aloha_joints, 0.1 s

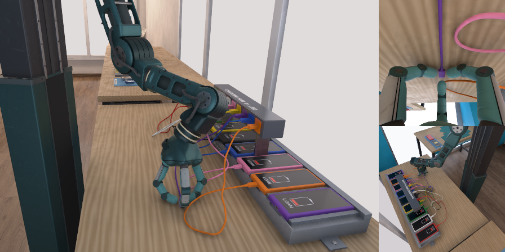R joints 34 19 63 -24 -105 -12, 360 -283 4, 8 -35 -93, 95 -25 18, 23, tips 0 -20 137, 17 10 136, -17 10 137. Torso joints 804. Base. Camera 404 -835 412, -6 93 -36, 100 8 4
[0.592, 0.323, 1.095, -0.419, -1.839, -0.215, 0.16, 0.000, -0.020, 0.137, 0.017, 0.010, 0.136, -0.017, 0.010, 0.137, 0.804, 0.000, 0.000, 0.000]

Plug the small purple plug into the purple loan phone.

[0.593, 0.324, 1.095, -0.419, -1.839, -0.216, 0.14, 0.000, -0.017, 0.137, 0.015, 0.009, 0.136, -0.015, 0.009, 0.137, 0.804, 0.000, 0.000, 0.000]
